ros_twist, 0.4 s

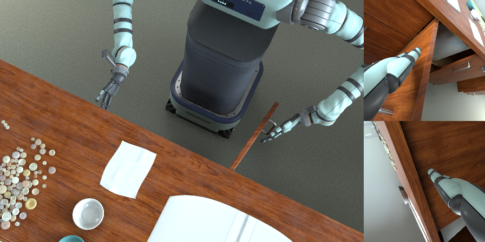R 535 -264 763, 68 43 59, 69 -10 -72, 25, tips 47 87 62, 23 121 81, 4 129 86. L 340 267 746, -6 -98 -17, -82 -5 57, 25, tips 46 -87 62, 23 -120 81, 4 -129 85. Camera 981 136 2067, -34 -10 -93, -43 90 6

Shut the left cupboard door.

right_twist: {linear: {x: -0.051, y: -0.010, z: 0.009}, angular: {x: 0.00, y: 0.00, z: 0.00}}
right_gripper: {position: 0.025}
right_thumb: {thumb_x: 0.000, thumb_y: 0.000, thumb_z: 0.000}
right_index: {index_x: 0.000, index_y: 0.000, index_z: 0.000}
right_middle: {middle_x: 0.000, middle_y: 0.000, middle_z: 0.000}
left_twist: {linear: {x: -0.010, y: -0.059, z: -0.003}, angular: {x: 0.01, y: -0.02, z: -0.07}}
left_gripper: {position: 0.025}
left_thumb: {thumb_x: 0.000, thumb_y: 0.000, thumb_z: 0.000}
left_index: {index_x: 0.000, index_y: 0.000, index_z: 0.000}
left_middle: {middle_x: 0.000, middle_y: 0.000, middle_z: 0.000}
